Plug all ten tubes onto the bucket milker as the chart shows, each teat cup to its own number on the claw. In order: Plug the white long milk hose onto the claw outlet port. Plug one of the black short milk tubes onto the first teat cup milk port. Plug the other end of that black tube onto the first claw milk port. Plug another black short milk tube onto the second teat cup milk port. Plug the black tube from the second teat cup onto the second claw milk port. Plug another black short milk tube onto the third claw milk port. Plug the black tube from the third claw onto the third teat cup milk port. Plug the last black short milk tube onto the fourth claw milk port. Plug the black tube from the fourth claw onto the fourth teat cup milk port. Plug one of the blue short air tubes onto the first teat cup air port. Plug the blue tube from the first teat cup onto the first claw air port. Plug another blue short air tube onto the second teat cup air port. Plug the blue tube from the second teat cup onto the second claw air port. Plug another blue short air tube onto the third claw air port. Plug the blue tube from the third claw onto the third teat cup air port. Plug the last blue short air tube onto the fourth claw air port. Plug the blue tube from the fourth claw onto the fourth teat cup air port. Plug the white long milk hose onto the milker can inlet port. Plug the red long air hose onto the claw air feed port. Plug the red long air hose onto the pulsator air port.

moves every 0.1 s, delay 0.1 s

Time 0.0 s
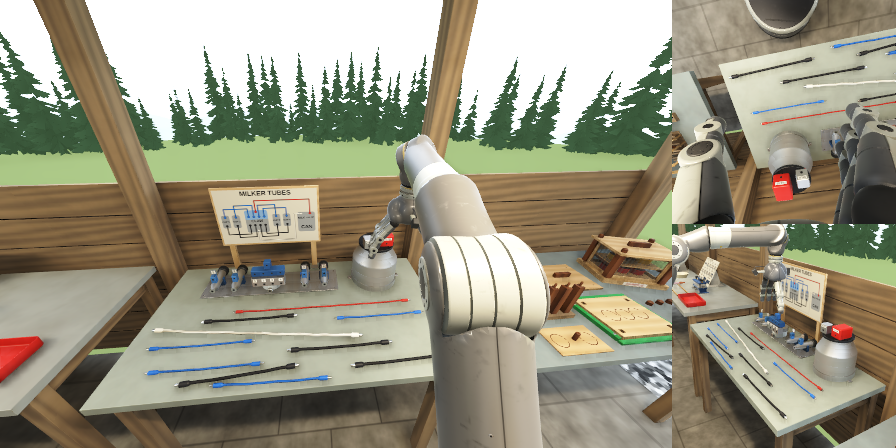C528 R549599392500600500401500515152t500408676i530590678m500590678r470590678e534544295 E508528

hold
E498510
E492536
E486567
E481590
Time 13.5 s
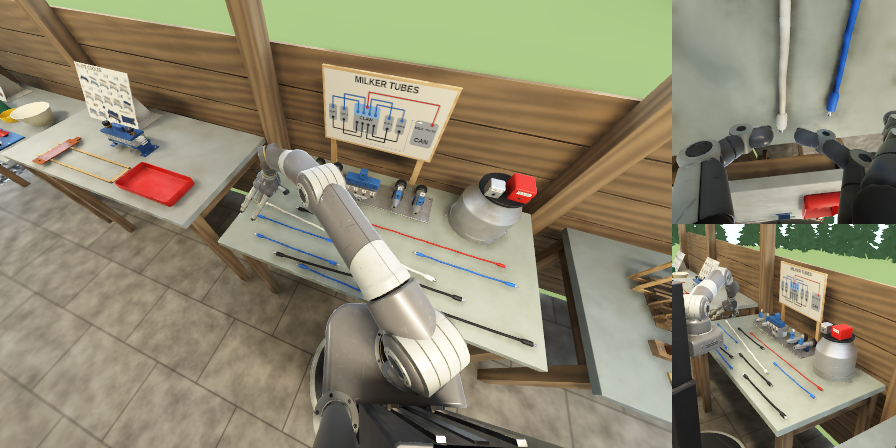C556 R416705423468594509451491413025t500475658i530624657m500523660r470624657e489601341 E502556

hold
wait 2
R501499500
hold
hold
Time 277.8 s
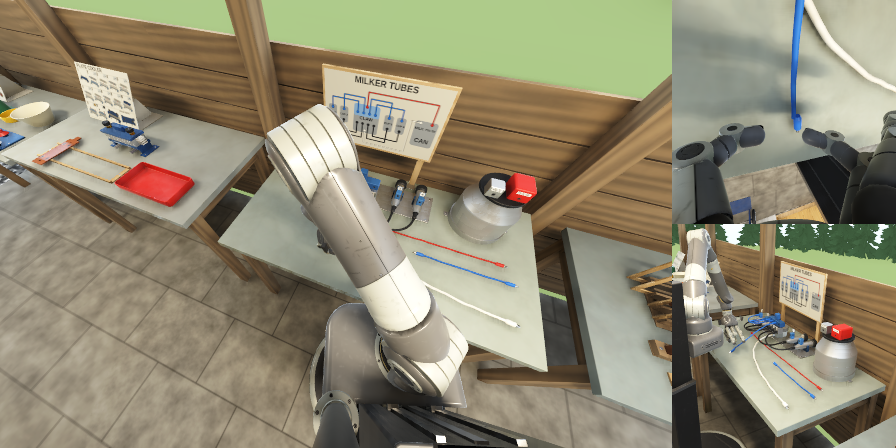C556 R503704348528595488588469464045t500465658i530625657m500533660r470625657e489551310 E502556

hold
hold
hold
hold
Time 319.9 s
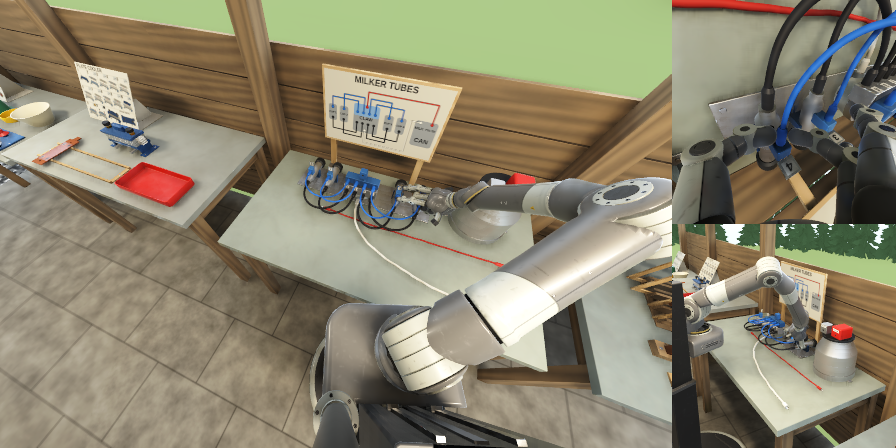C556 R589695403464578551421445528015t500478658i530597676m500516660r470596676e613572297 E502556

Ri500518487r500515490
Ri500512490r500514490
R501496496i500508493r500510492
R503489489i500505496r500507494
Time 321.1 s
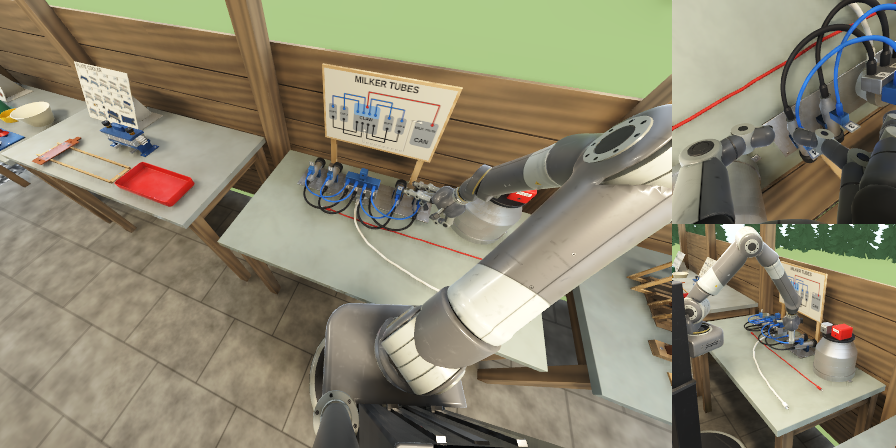C556 R591682381482594530446465577021t500477658i530624657m500521660r470625657e585544297 E502556

R518508481485539499500
R517512481487540498500
R518519481488538496500
R517534482491532496500
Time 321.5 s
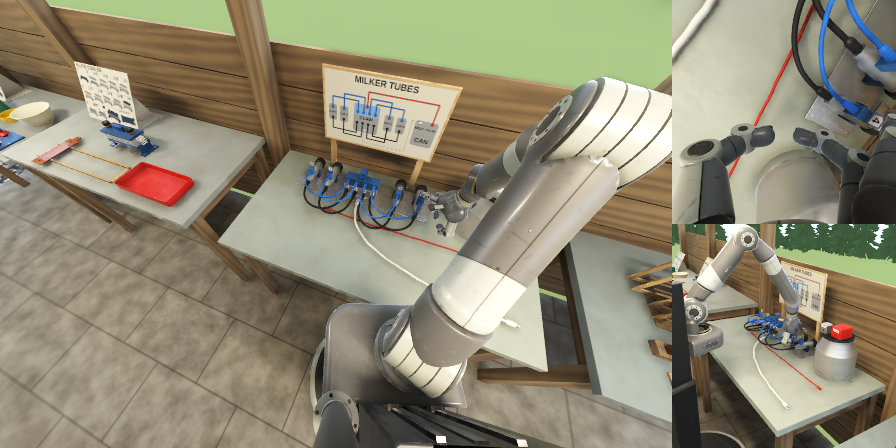C556 R598685373493598517493482598021t500477658i530624657m500521660r470625657e572542306 E502556

R514544484495524497500
R510540488497514498500
R506527493499506498500
R502513497
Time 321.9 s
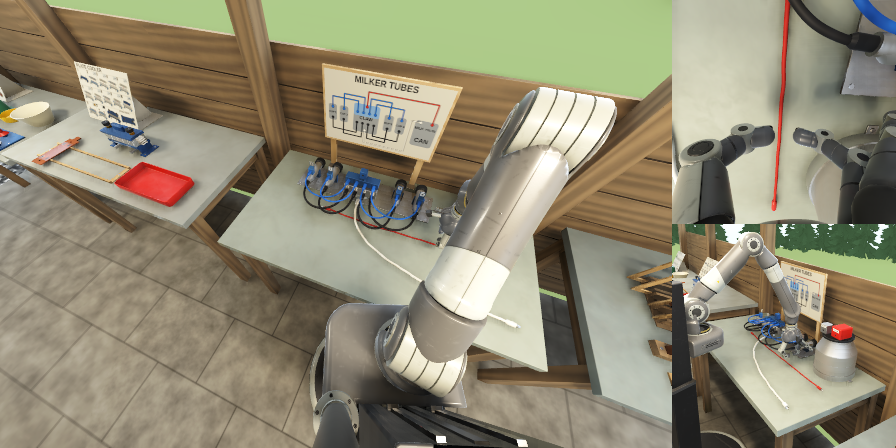C556 R605702365501600507537493593021t500477658i530624657m500521660r470625657e571550318 E502556

R500504499500501499500
hold
R500500500500500500500
hold
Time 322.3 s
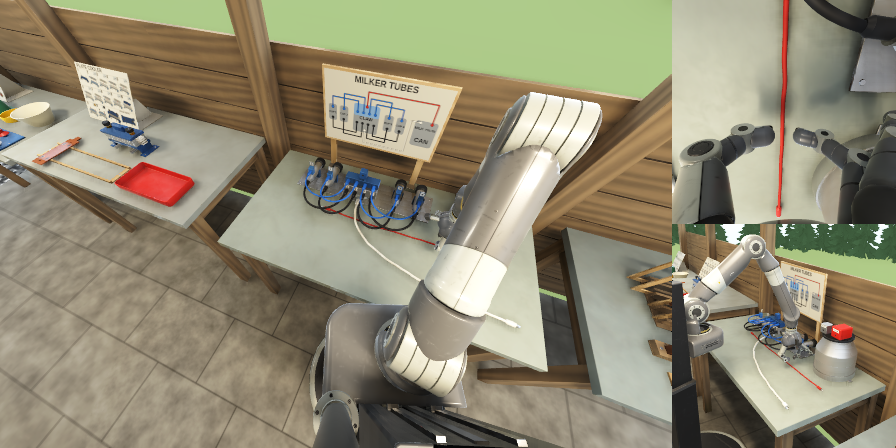C556 R606705365503600507538493592021t500477658i530624657m500521660r470625657e571552320 E502556

R500502500
R500513500
R501523501
R501525501
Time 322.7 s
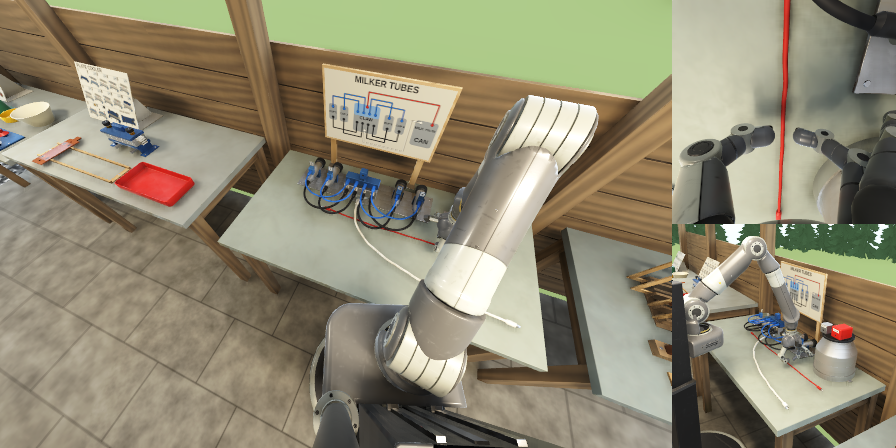C556 R606709365503600506538493592021t500477658i530624657m500521660r470625657e572553321 E502556

R500521500
R499512500
hold
hold
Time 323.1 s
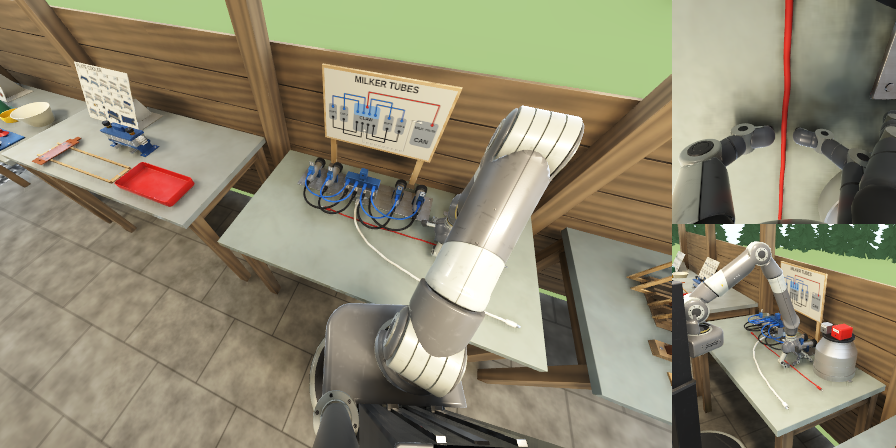C556 R606716365503600506538493592021t500477657i530624657m500521660r470625657e576559325 E502556

Rt500504501m500495500
hold
Rt500504501m500495500
Rt500503501m500495500
Rt500503501m500495500
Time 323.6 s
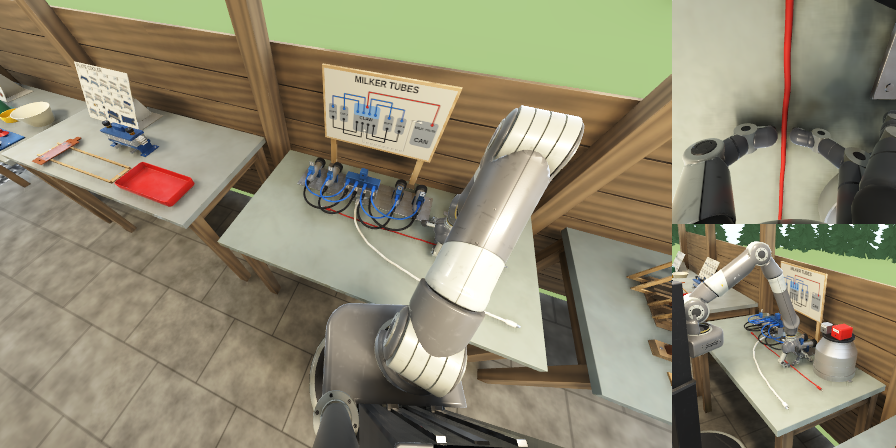C556 R606716365503600506538493592013t500480657i530624657m500517660r470625657e576559325 E502556

Rm500495500
Rt500503500m500495500
Rt500504500m500495500
Rt500504500m500495500
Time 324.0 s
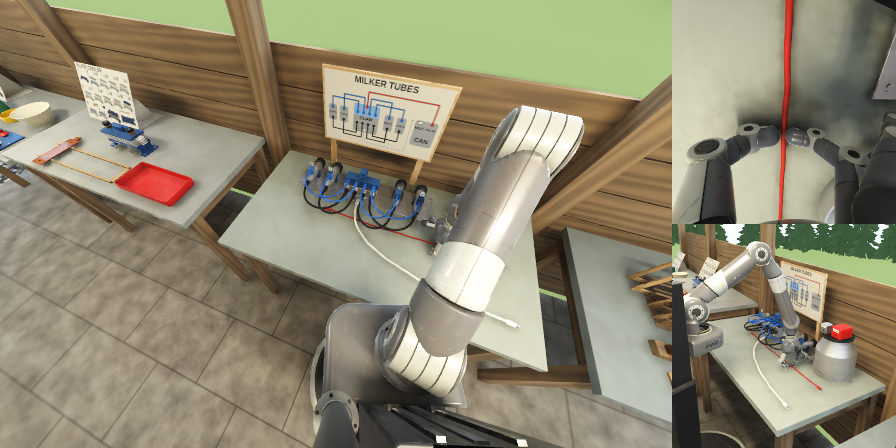C556 R606716365503600506538493592006t500483658i530624657m500512660r470625657e576559325 E502556

Rt500504501m500495500
R500500500t500504500m500494499
R500493500t500504498i500499501m500492496r500499501
R500485500t500511493i500494505m500481487r500495504
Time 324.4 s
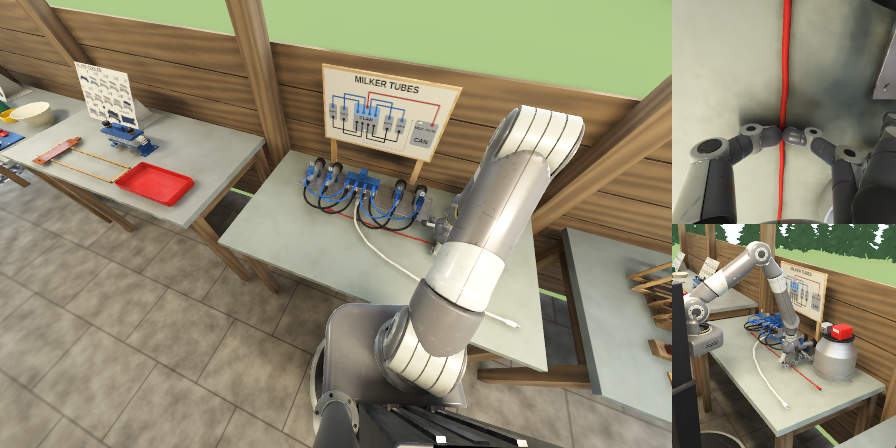C556 R606716365503600506538493592000t500486659i530624657m500508662r470625657e576559325 E502556

R500478500t500518488i500493506m500472478r500493506
R500476500t500519487i500492506m500470476r500492506
R500485500i500492506r500492506
Rt500519487i500492506r500492506
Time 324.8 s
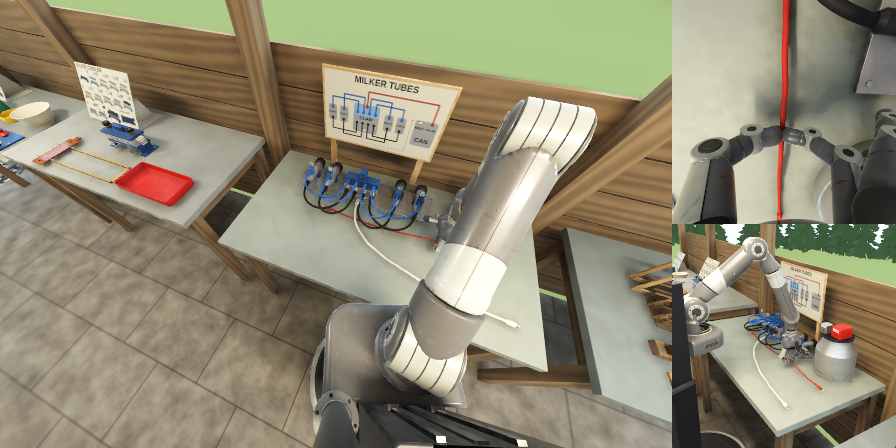C556 R606707365503600507538493592000t500486659i530618663m500507661r470618663e572553321 E502556

Ri500492505r500492505
Ri500492505r500492505
Ri500492505m500470476r500492505
Ri500492505r500492505
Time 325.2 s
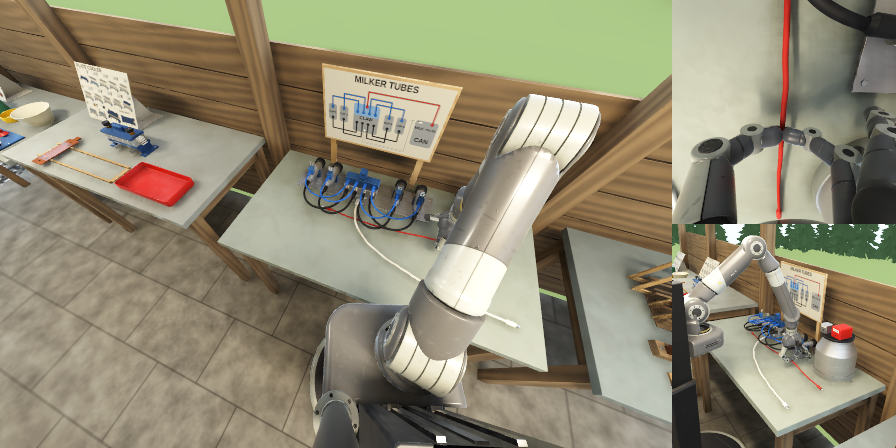C556 R606706365503600507538493592000t500486659i530607670m500507661r470608669e572553320 E502556

R500500498i500493504r500492504
R499498492500501500500
R499497484500503500500r500496502
R499498474500507500500i500498501r500496502
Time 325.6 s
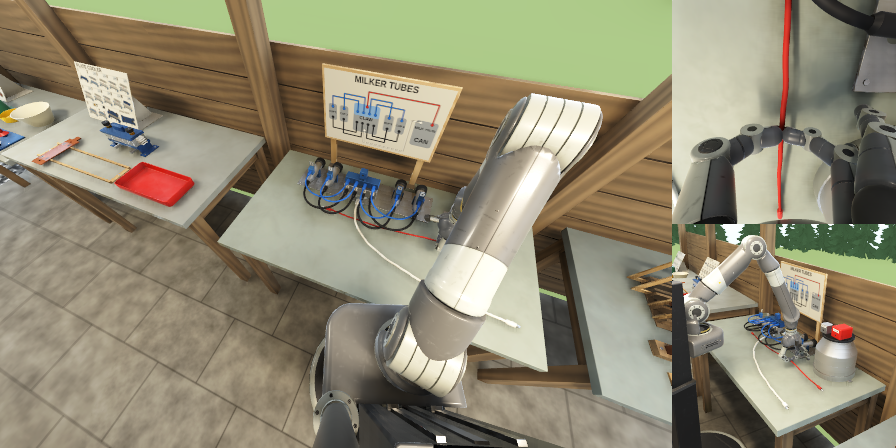C556 R606706363503600506539493592000t500486659i530599675m500507661r470598675e572552320 E502556

R498503468500509500500
R498514471500509500500
R499523479500507500500i500499500r500499500
R500524491
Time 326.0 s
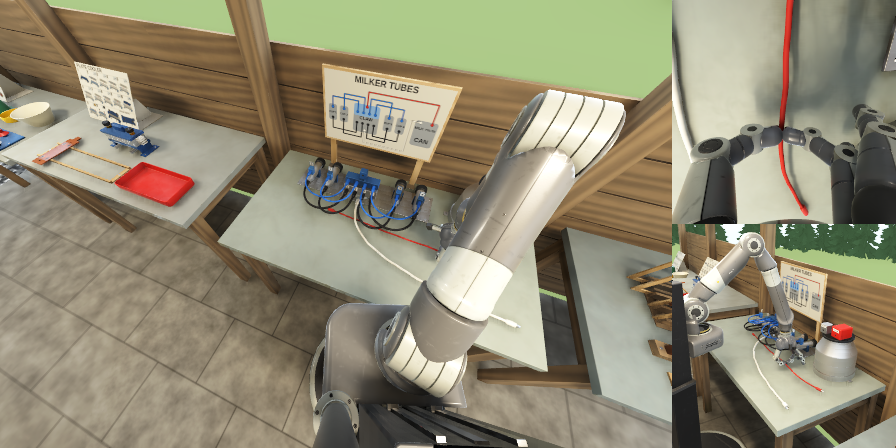C556 R605708351504600506550493587000t500486659i530598675m500507661r470595676e574550317 E502556

R500518498500501500500m500471477r500501499
R499509500t500512491i500508496m500481485r500510495
R499505499t500500496i500520488m500499494r500511494
Rt500492499i500515491m500511498r500519489
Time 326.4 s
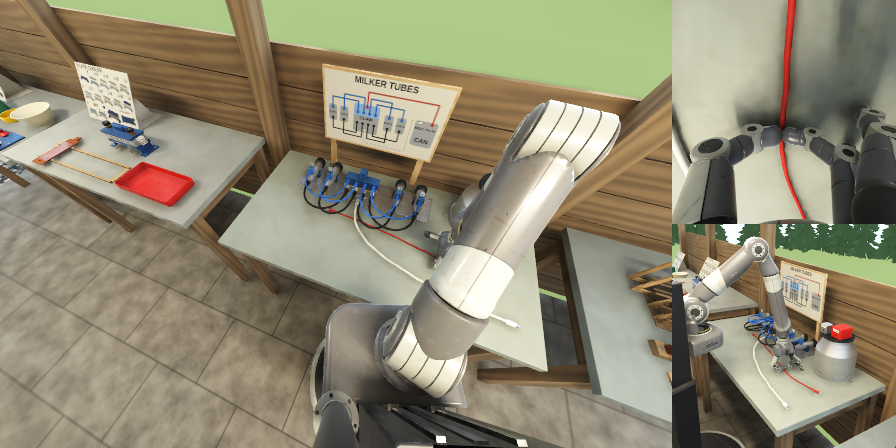C556 R605715349505600508552491585000t500486659i530599674m500508661r470598674e578554319 E502556

Rt500491500i500516488m500513499r500521485
Rt500491502i500512490r500518486
Rt500493501m500505501r500510492
Rt500495501r500503497
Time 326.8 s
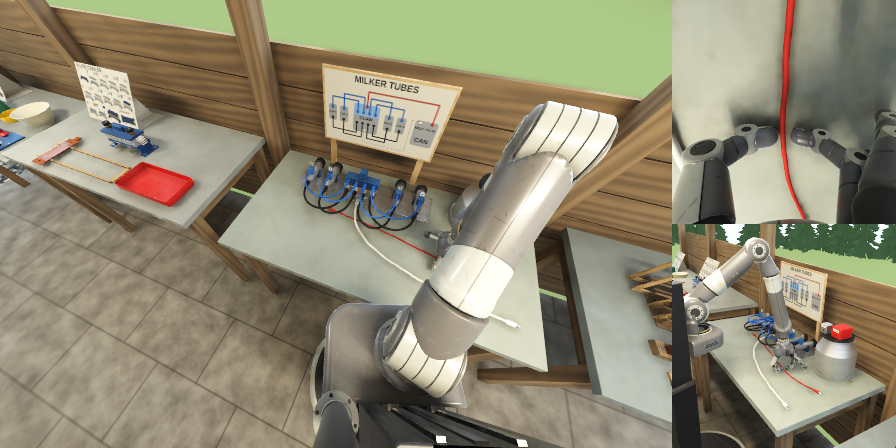C556 R605716349504600507552492585014t500480657i530618662m500518659r470619661e578554319 E502556

Rt500496501
Rm500499500
Rt500498502
Rr500500501
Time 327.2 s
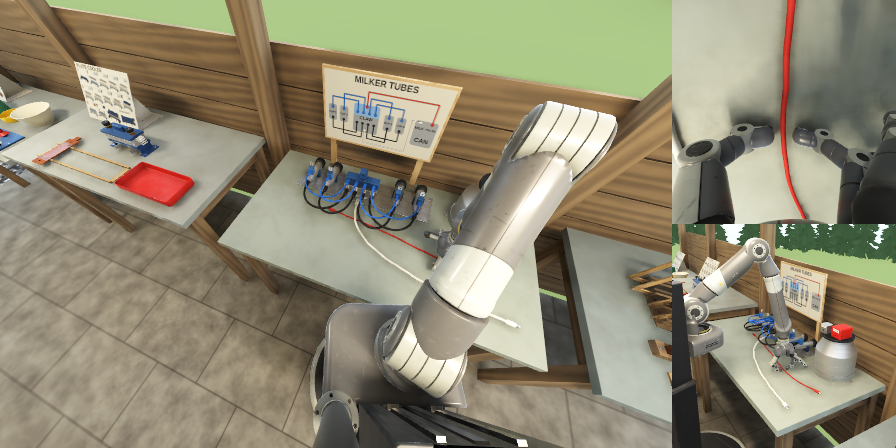C556 R605716349504600506552493585021t500476657i530624657m500520660r470624657e578555319 E502556

Rt500499502
Rt500504501m500495500r500500501
Rt500505500
R500501501500500500500m500495500
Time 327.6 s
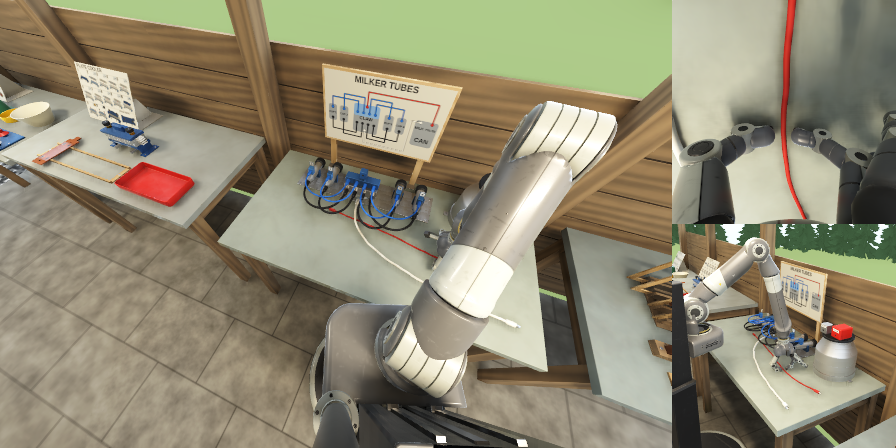C556 R605716349504600506552493585017t500478658i530624657m500518660r470624657e578554319 E502556

Rt500504500m500495500
Rm500495500
Rt500503500m500495500
Rt500504500m500495500
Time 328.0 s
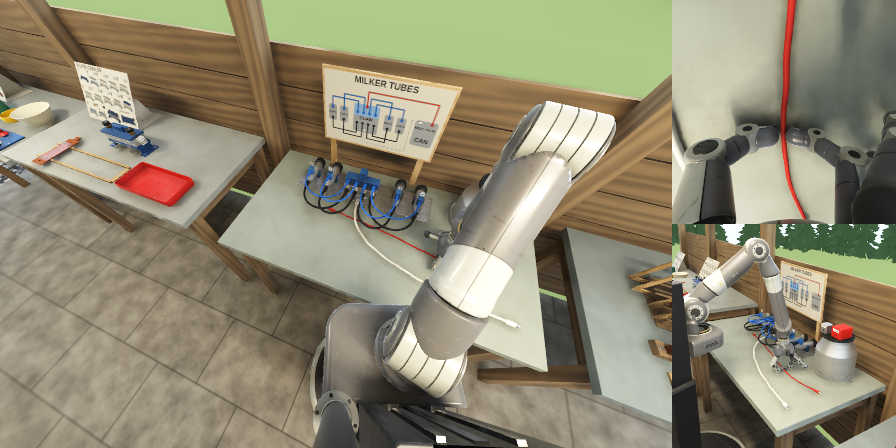C556 R605716349504600506552493585006t500482657i530624657m500512660r470623659e578555319 E502556

Rt500504500m500495500
Rt500504500m500495500
Rt500504500m500495500
Rt500500499m500499499
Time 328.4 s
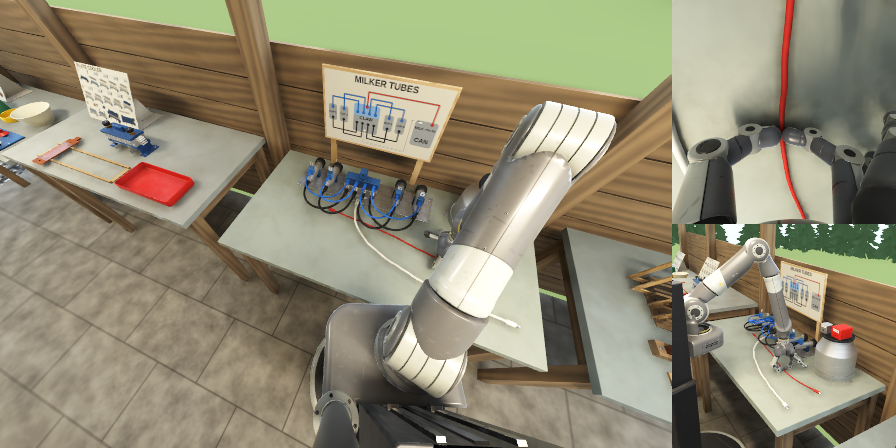C556 R605716349504600506552493585000t500485658i530624657m500508661r470623659e578555319 E502556

Rt500508496i500497503m500487492r500499500
Rt500515491i500494505m500477484r500496503
Rt500519488i500493506m500471478r500493506
R501499500i500492506r500494505
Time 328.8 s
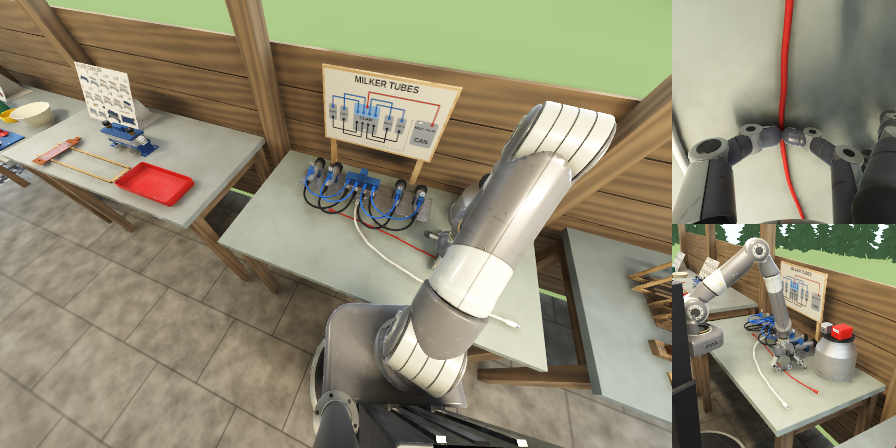C556 R605716349504600506552493585000t500485658i530622659m500507661r470618662e578555319 E502556

R501492500i500492506r500495504
R500484500t500519487i500492506m500471477r500495503
R499475499i500492505r500496503
R499472500i500492505
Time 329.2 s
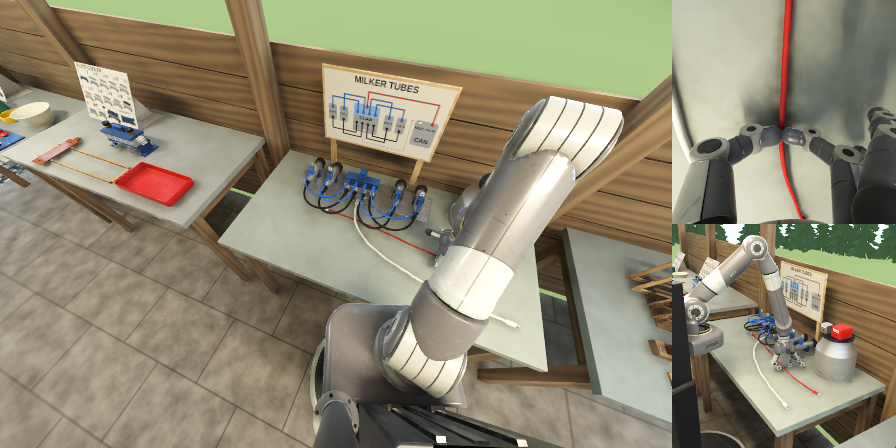C556 R605712349504600506552493585000t500486658i530612667m500507661r470610669e576552317 E502556

R500482500i500492505r500501499
Ri500492505
Ri500492504
hold
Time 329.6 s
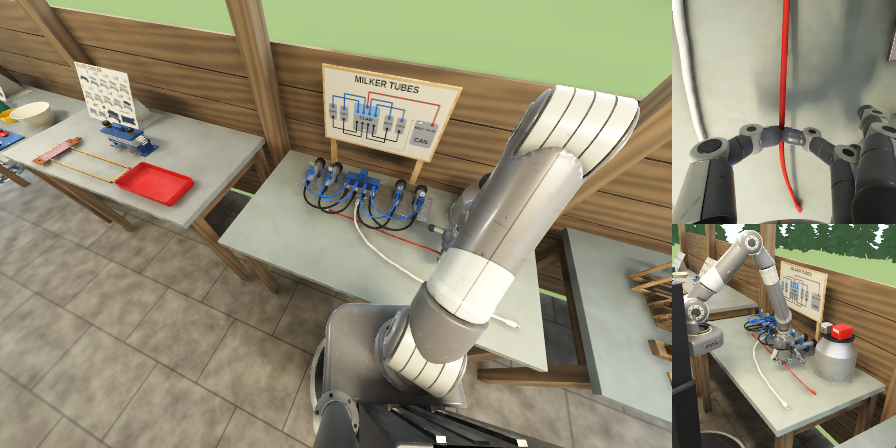C556 R605705349504600506552493585000t500486658i530601674m500507661r470604673e572547313 E502556

Ri500496502
Ri500497501
hold
hold
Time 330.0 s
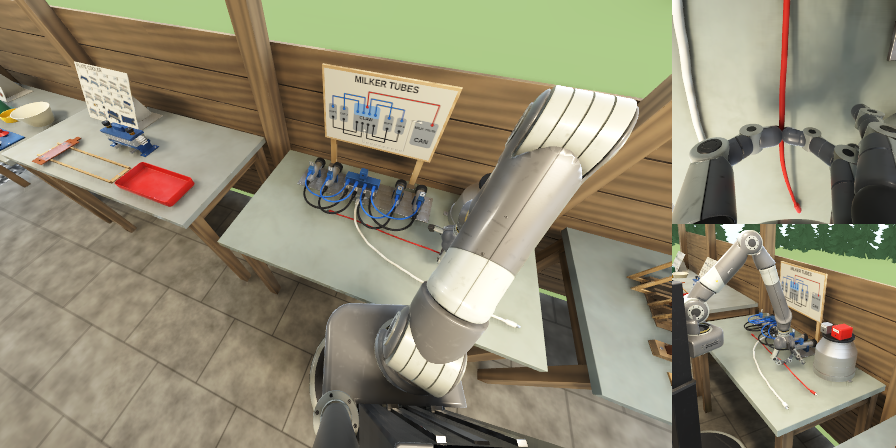C556 R605705349504600506552493585000t500486658i530595676m500507661r470603674e572547313 E502556

hold
hold
hold
hold
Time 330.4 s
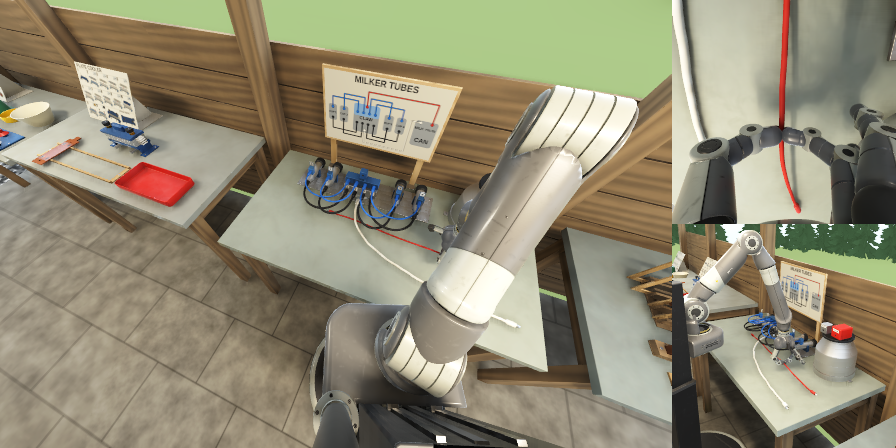C556 R605705349504600506552493585000t500486658i530594676m500507661r470603674e572547314 E502556

R501490499
R503480496
R510476488500499500500
R517482482500498500500
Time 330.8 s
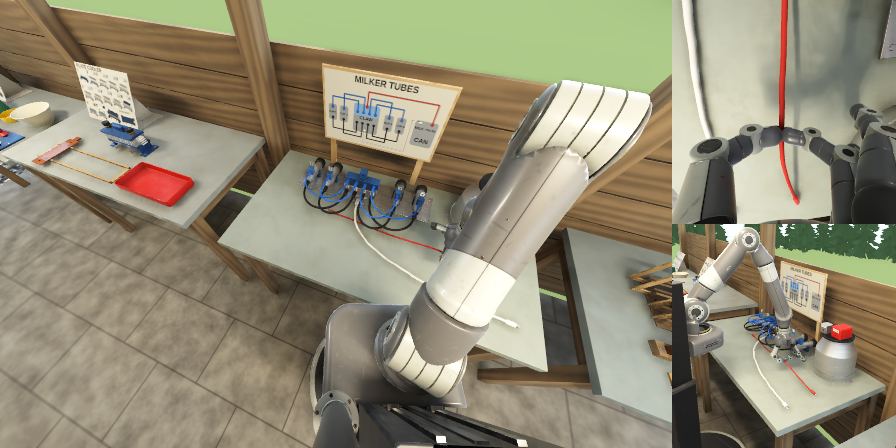C556 R606699347504600506552493585000t500486658i530594676m500507661r470603674e570544311 E502556

R517506484
R511529489
R505537496499499500500
R502534499
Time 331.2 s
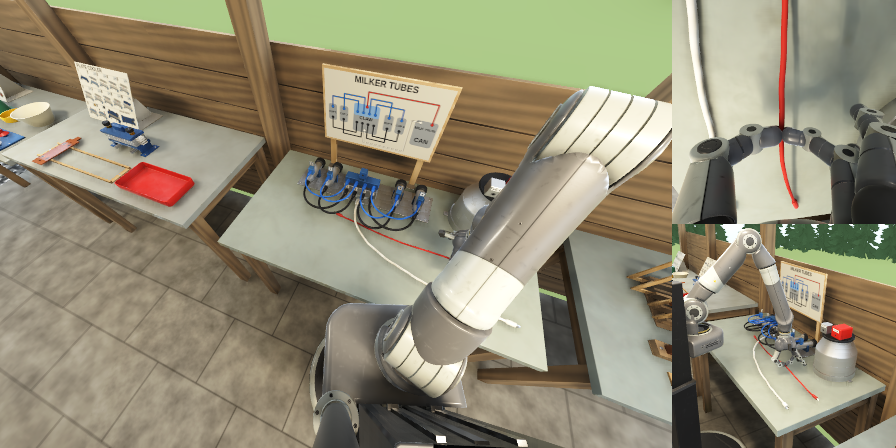C556 R612704341503600506550493586000t500486658i530595676m500507661r470603674e576545308 E502556

R500528499
R500522500m500471477
R500513500t500513491i500508496m500480484r500510494
Rt500501496i500513494m500498494r500515489
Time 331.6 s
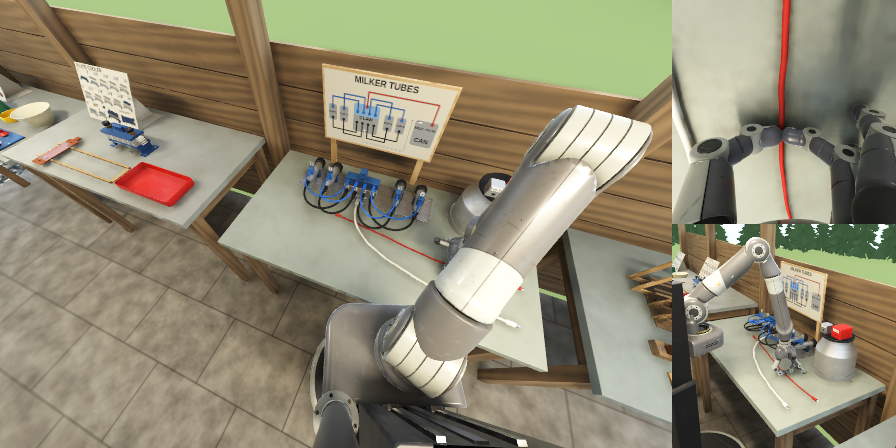C556 R612715341504600507550492586000t500486658i530597675m500507661r470603673e584553313 E502556

Rt500493499i500523486m500511499r500519486
Rt500492500i500513492m500513499
Rt500491502i500513490m500513502
Rt500493502i500508493m500505501
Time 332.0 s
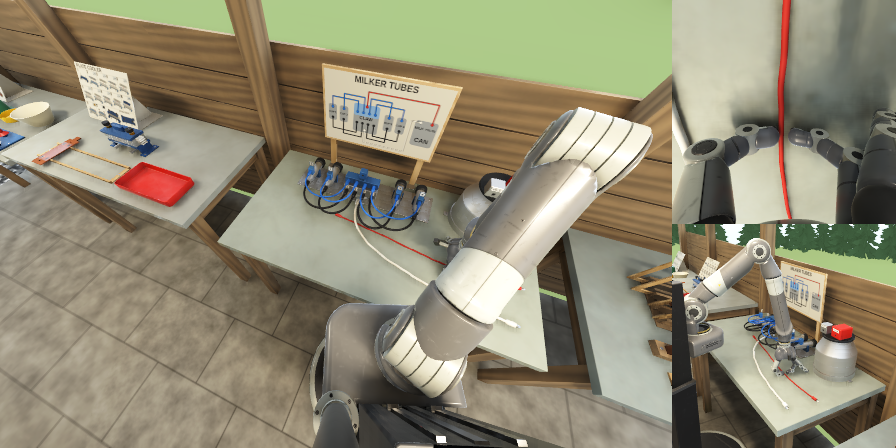C556 R612716341504600506550493586013t500481657i530617663m500518659r470620661e585554313 E502556

Rt500495501r500504496
Rt500496501
Rr500504496
Rt500498502
hold
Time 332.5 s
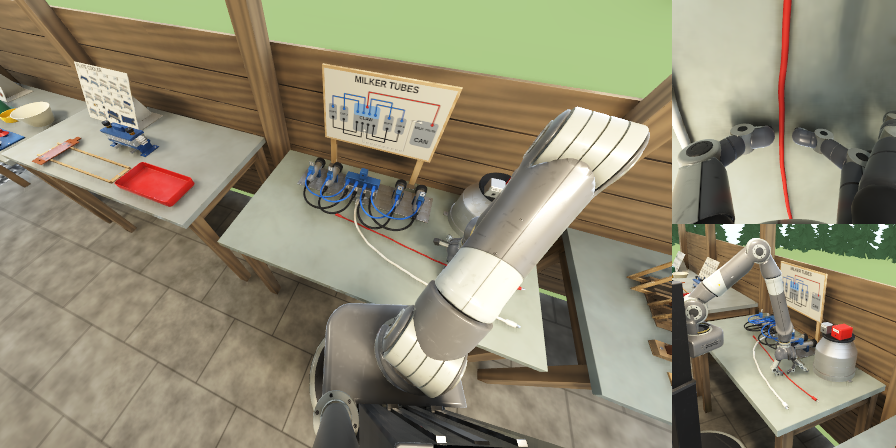C556 R612716341504600506550493586021t500476657i530625657m500520660r470621660e584554314 E502556

hold
R500492500t500499502
R500481499
R503468495t500501500
R508462488t500499499m500503500
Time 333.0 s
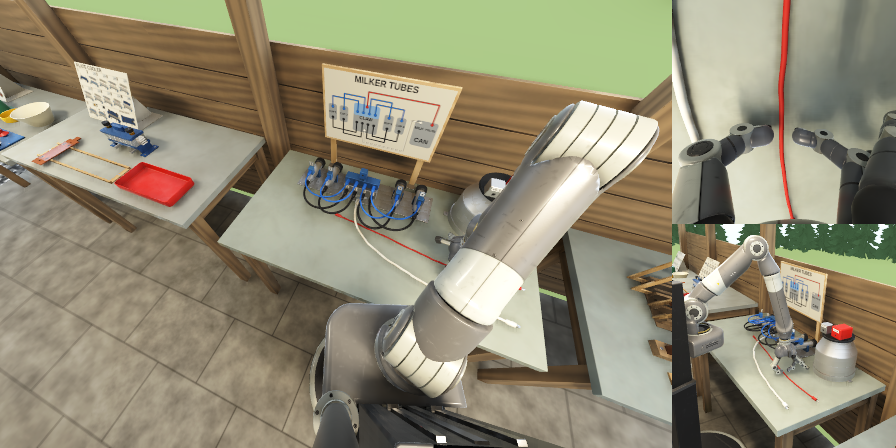C556 R612710341504600506550493586022t500475659i530625657m500520660r470621660e582551312 E502556

R518466473500499500500
R528475460t500499499m500502500r500505496
R532481452500499501500
R534483451500498501500r500502498
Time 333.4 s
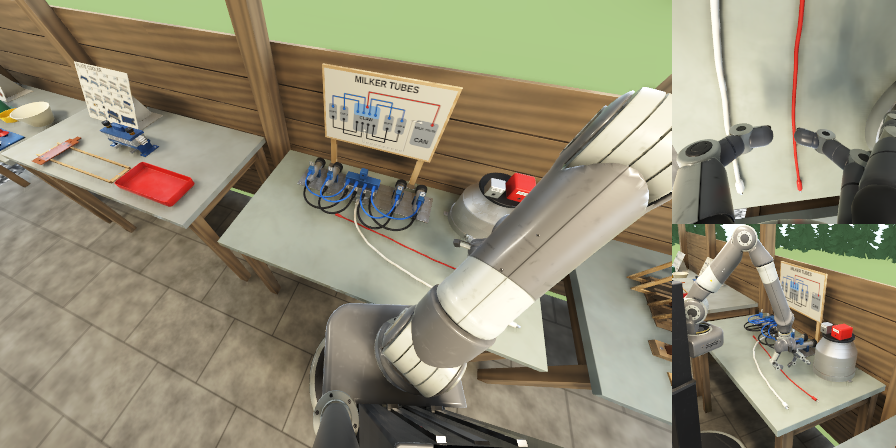C556 R621697327504600506549492587025t500475658i530625657m500523660r470624658e579541299 E502556

R533485450
R533488450499499500500
R533498451499499498500
R532509453498499496500
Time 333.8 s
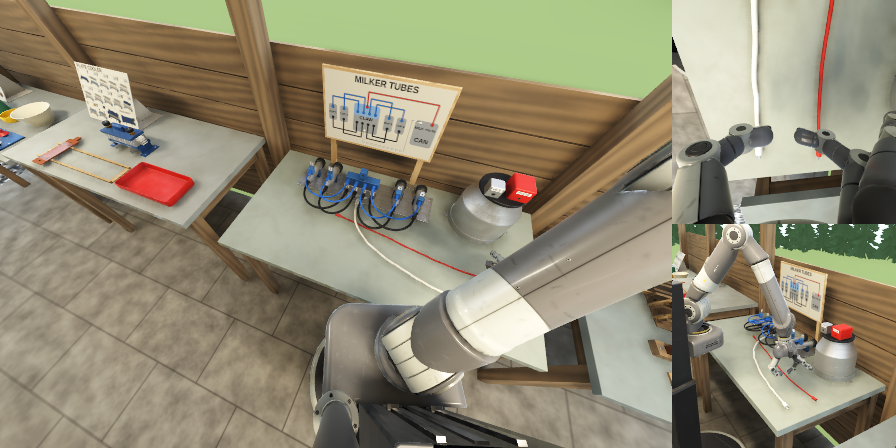C556 R636691305504600507546492588025t500475658i530625657m500523660r470624657e584538283 E502556

R526522461498500495500
R519530472498500494500
R512528482498500495500
R506520490498500496500
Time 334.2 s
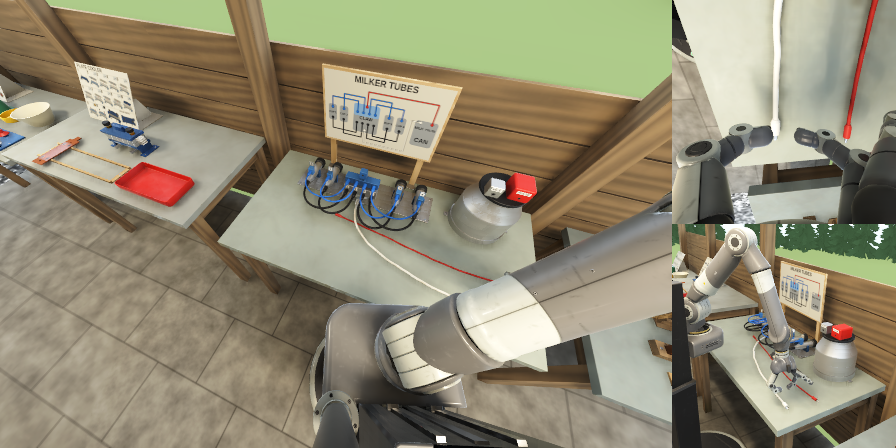C556 R645699291510599505545491589025t500475658i530625657m500523660r470624657e594543277 E502556

R502511496
hold
hold
hold
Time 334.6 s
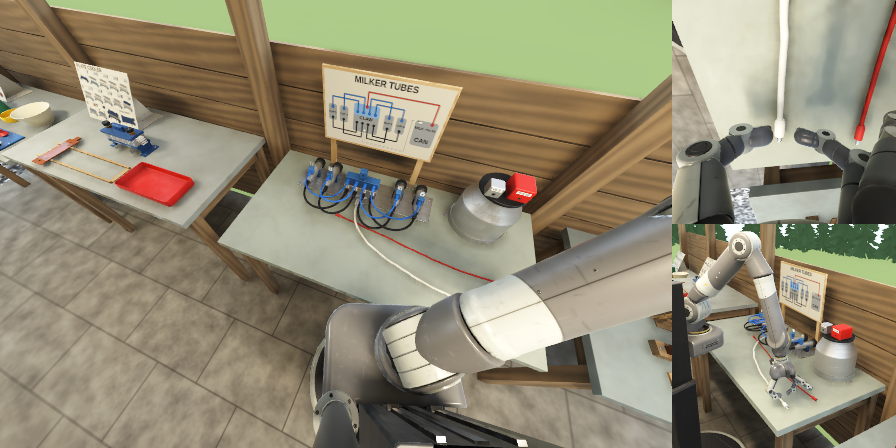C556 R647705288513599503545491589025t500475658i530625657m500523660r470624657e599546278 E502556

R499506500
R498513500
R498519500500499500500
R498521500
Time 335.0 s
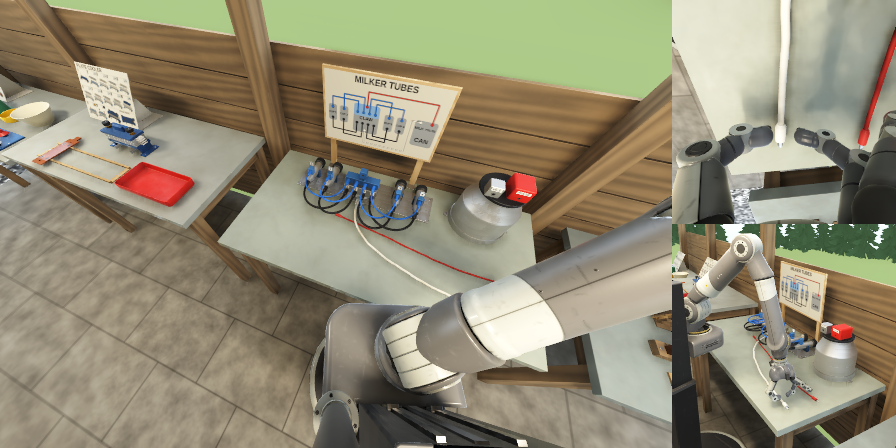C556 R647709288513599503545492589025t500475658i530625657m500523660r470624657e600548278 E502556

R499518499
R500513500
R500507500
hold
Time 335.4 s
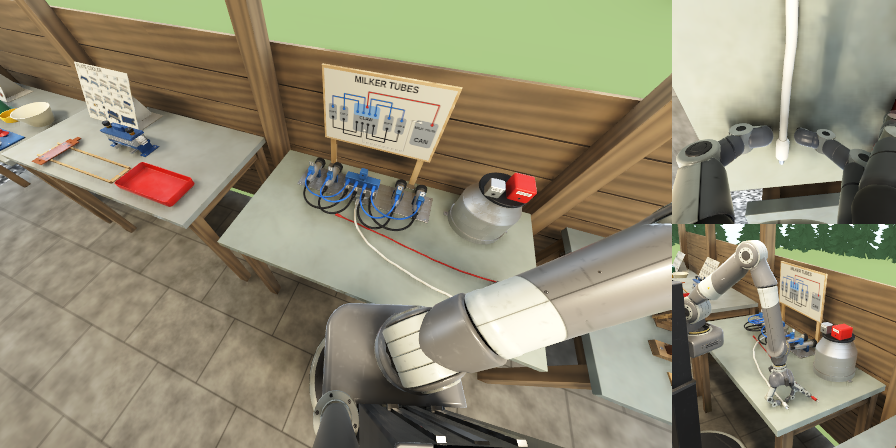C556 R646716288513599503544492589025t500475657i530625657m500523660r470624657e606554279 E502556

Rt500503501m500496500
Rt500504501m500495500
Rt500504501m500495500
Rt500503501m500495500
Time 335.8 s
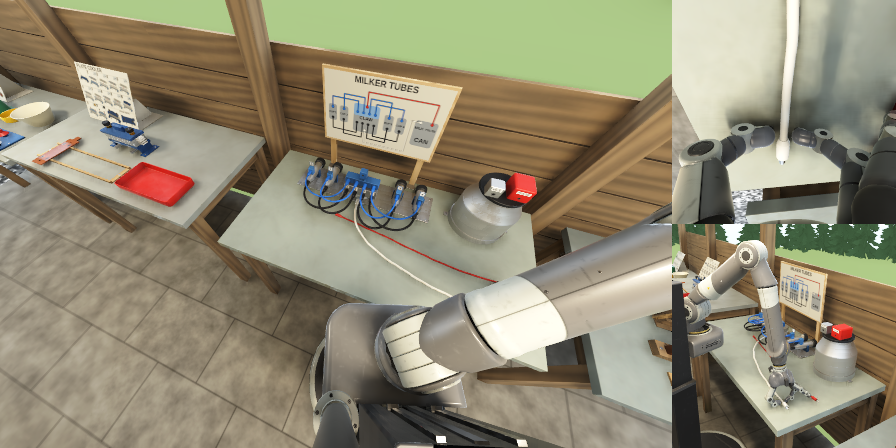C556 R646716288513599503544492589020t500477657i530625657m500520660r470624657e606554279 E502556

Rt500503501m500495500
Rt500503501m500495500
Rt500503500m500495500
Rt500504500m500495500
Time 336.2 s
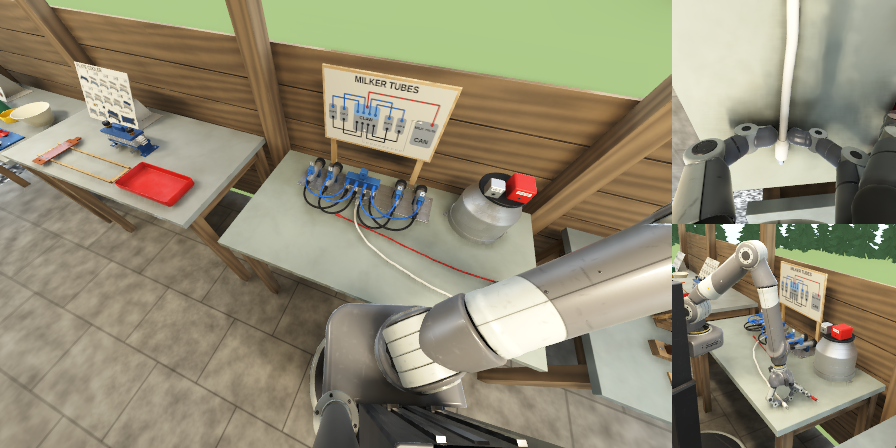C556 R646716288513599503544492589009t500481658i530625657m500513660r470624657e606554279 E502556

Rt500504500m500495500
Rt500501500m500498499
Rt500507496i500497503m500488493r500497502
Rt500514492i500494505m500478485r500493506
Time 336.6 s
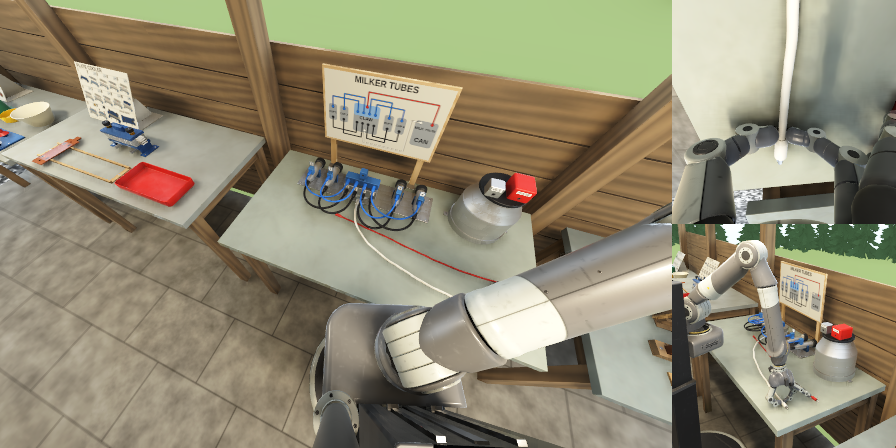C556 R646716288513599503544492589007t500481658i530625657m500512661r470624657e606554279 E502556

R500500501t500519489i500493506m500471479r500492506
R500493500i500492506r500492506
R500485500t500515492i500492506m500477485r500492506
R500478500t500511494i500492506m500481489r500492505
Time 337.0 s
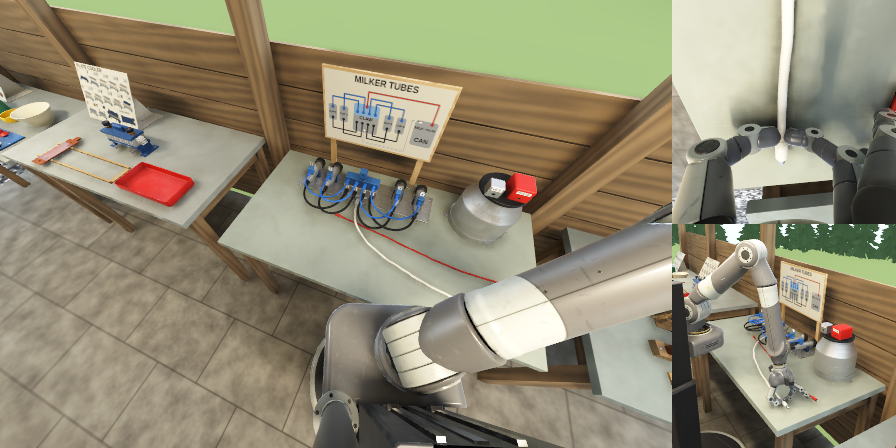C556 R646714288513599503544492589002t500484657i530616664m500509659r470615665e605553279 E502556

R500476500t500508496i500492505m500486493r500492505
R500484500t500509495i500492505m500484491r500492505
Rt500512493i500492505m500481488r500492505
R500500500t500514492i500492505m500478486r500492505
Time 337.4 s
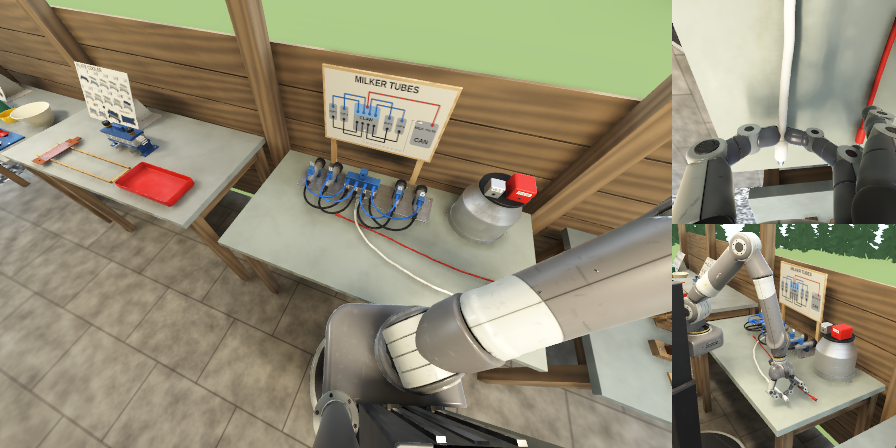C556 R646706288513599503544491589003t500483658i530606671m500510661r470605671e599547278 E502556

Rt500516490m500475483r500492504
R500498500t500518489i500497501m500472480
R500490500t500519488m500471479
R501479499500499501500i500499500r500498501
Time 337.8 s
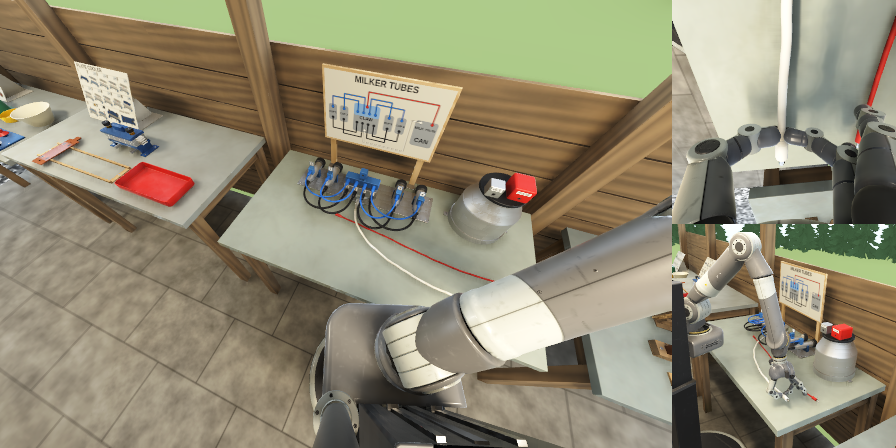C556 R646705288513599503544492589002t500484658i530599675m500509660r470596676e599547278 E502556

R501465499500499502500i500497501
R502453499499499503500i500496502e467476497
R502444499499499503500
R503438499499498504500i500498501
